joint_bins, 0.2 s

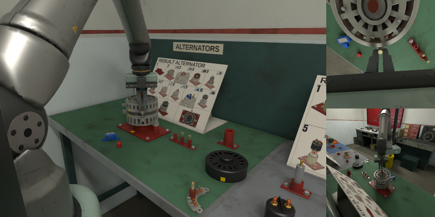R joints 38 40 10 90 -8 51 -13, 535 -293 136, 0 0 -100, -21 -98 0, 9. Torso joints 546. Base. Camera -272 -118 404, 90 -29 -32, -31 -95 -1

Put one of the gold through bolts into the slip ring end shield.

128 130 128 128 128 126 128 0 128 128 128 128
